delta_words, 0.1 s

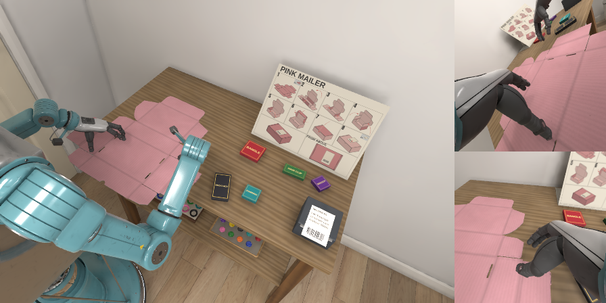R -80 773 625, -53 82 21, 68 26 69, 52, tips 16 16 124, 21 81 125, 4 85 125. L -379 791 676, 15 99 5, -89 16 -43, 96, tips 15 12 123, 21 -106 124, 4 -106 125. Base. Camera 841, 6 76 64, 100 -8 0

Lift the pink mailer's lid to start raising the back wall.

R right 7 up 6 away 11 tipaway 3 cw 5 tipleft 8 open 16t499489501i500507500m500504501 L right 20 near 27 tipaway 2 cw 8 tipright 3t500500500i500500500m500500500 B500500500
